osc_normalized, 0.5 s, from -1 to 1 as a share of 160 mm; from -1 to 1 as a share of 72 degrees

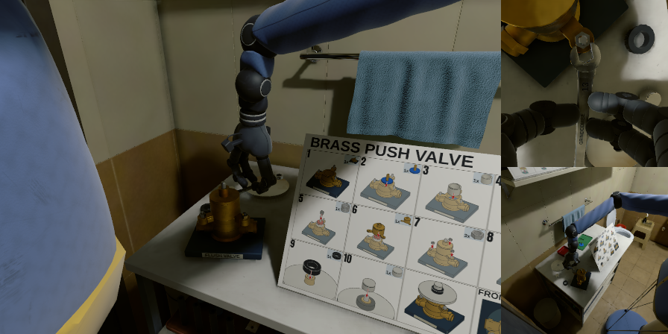R 745 5 885, 8 9 -99, 51 85 12, 6, tips 0 -16 159, 15 13 161, -15 12 160. Camera 69 -281 1276, 84 36 -42, 37 -93 -4

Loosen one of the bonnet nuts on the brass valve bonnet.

[-0.016, 0.002, -0.002, 0.000, 0.000, 0.000, 1.00, 0.000, 0.000, 0.000, 0.000, 0.000, 0.000, 0.000, 0.000, 0.000]
